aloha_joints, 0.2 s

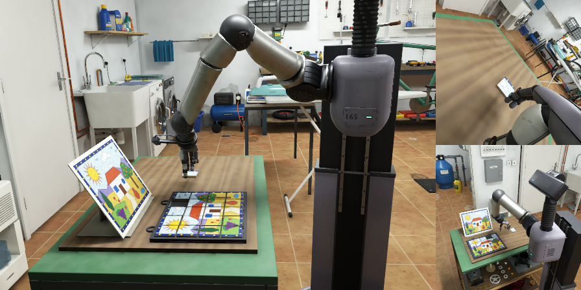R joints 132 28 -52 108 -15 -36 124, 174 -512 866, 5 2 -100, -97 -23 -5, 63, tips 13 1 104, 20 77 105, 6 77 105, -8 34 56. Torso joints 770. Base. Camera 1198 -40 1266, -91 -32 -27, -33 94 -4
[2.306, 0.491, -0.901, 1.883, -0.269, -0.629, 2.162, 0.78, 0.013, 0.001, 0.104, 0.020, 0.077, 0.105, 0.006, 0.077, 0.105, -0.008, 0.034, 0.056, 0.770, 0.000, 0.000, 0.000]

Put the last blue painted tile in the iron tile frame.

[2.314, 0.580, -1.017, 1.931, -0.340, -0.514, 2.132, 0.78, 0.013, 0.001, 0.104, 0.020, 0.077, 0.105, 0.006, 0.077, 0.105, -0.008, 0.034, 0.056, 0.770, 0.000, 0.000, 0.000]
